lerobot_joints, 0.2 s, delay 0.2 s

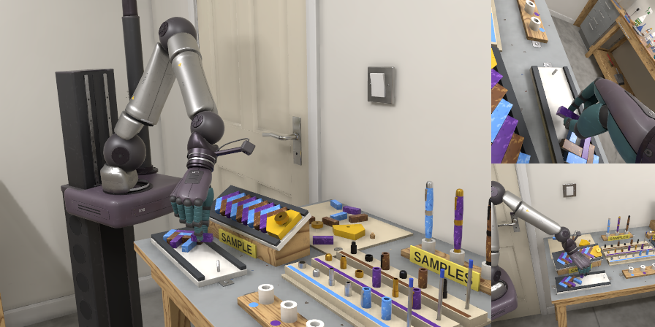R joints -41 29 -57 114 -14 29 69, 488 -135 914, 0 0 -100, 40 -92 0, 3, tips 15 33 124, 16 57 125, 7 45 63, -11 43 56, -22 42 50. Torso joints 609. Base. Camera 1246 -856 1295, -64 74 -22, 76 65 -4
{"j1.pos": -40.7, "j2.pos": 28.9, "j3.pos": -56.9, "j4.pos": 114.0, "j5.pos": -13.9, "j6.pos": 28.9, "j7.pos": 69.3, "grip.pos": 4, "thumb_x.pos": 15.1, "thumb_y.pos": 32.5, "thumb_z.pos": 124.2, "index_x.pos": 15.9, "index_y.pos": 57.2, "index_z.pos": 125.5, "middle_x.pos": 6.8, "middle_y.pos": 44.6, "middle_z.pos": 63.2, "ring_x.pos": -10.5, "ring_y.pos": 43.3, "ring_z.pos": 55.6, "little_x.pos": -21.9, "little_y.pos": 41.6, "little_z.pos": 50.5, "t1.pos": 609.5, "forward.pos": 0.0, "left.pos": 0.0, "turn_left.pos": 0.0}

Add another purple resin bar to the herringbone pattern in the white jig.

{"j1.pos": -40.4, "j2.pos": 29.9, "j3.pos": -56.3, "j4.pos": 118.1, "j5.pos": -14.3, "j6.pos": 23.0, "j7.pos": 69.0, "grip.pos": 0, "thumb_x.pos": 16.0, "thumb_y.pos": 45.7, "thumb_z.pos": 120.0, "index_x.pos": 17.9, "index_y.pos": 44.5, "index_z.pos": 120.8, "middle_x.pos": 6.8, "middle_y.pos": 44.6, "middle_z.pos": 63.1, "ring_x.pos": -10.3, "ring_y.pos": 42.7, "ring_z.pos": 55.8, "little_x.pos": -21.4, "little_y.pos": 41.6, "little_z.pos": 50.4, "t1.pos": 609.5, "forward.pos": -0.1, "left.pos": -0.2, "turn_left.pos": 0.0}
